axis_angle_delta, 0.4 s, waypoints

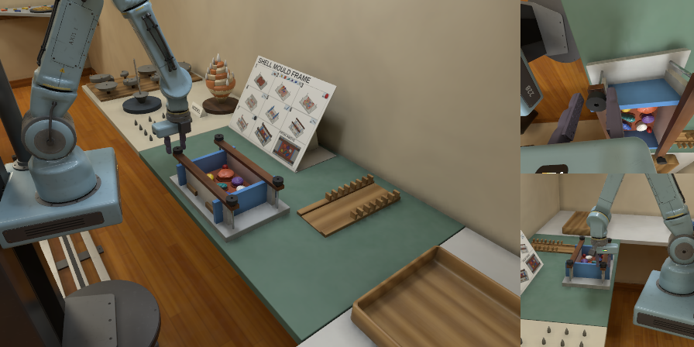R 384 41 119, -3 1 -100, 95 31 -3, 36. Base. Camera 264 -962 657, 29 78 -55, 94 -35 0

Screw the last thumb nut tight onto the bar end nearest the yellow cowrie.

position: -0.6 0.5 0.1; rotation: 0.04 -0.02 1.00 29.9; gripper: 0.0
base: 0.0 0.0 0.0
